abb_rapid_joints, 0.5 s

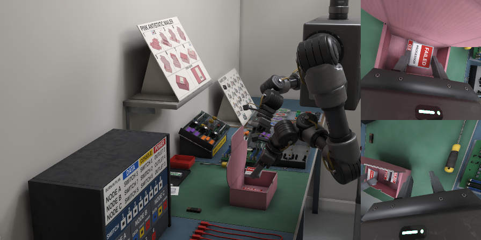R joints 32 48 -63 125 -53 -41 102, 394 -173 141, 32 42 -85, 51 -83 -21, 42. L joints -19 -7 -52 122 77 -53 -33, 310 41 111, 56 -14 -82, 6 -98 21, 53. Torso joints 926. Base. Camera -169 1807 814, 39 -88 -27, -91 -40 -1
T_ROB_R: MoveAbsJ [32.0,48.3,-62.5,124.9,-52.6,-41.4,102.2], vmax, fine, tool0;
T_ROB_R: g_MoveTo 42.2;
T_ROB_L: MoveAbsJ [-19.1,-6.8,-52.2,122.0,76.7,-53.0,-33.2], vmax, fine, tool0;
T_ROB_L: g_MoveTo 53.4;
Set_torso [926.4];
Set_base [0.0,0.0,0.0];

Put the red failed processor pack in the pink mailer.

T_ROB_R: MoveAbsJ [32.0,48.3,-62.5,124.7,-52.5,-41.4,101.9], vmax, fine, tool0;
T_ROB_L: MoveAbsJ [-15.2,-6.9,-55.4,112.1,79.6,-49.8,-30.1], vmax, fine, tool0;
T_ROB_L: g_MoveTo 51.0;
Set_base [-0.1,0.0,0.0];
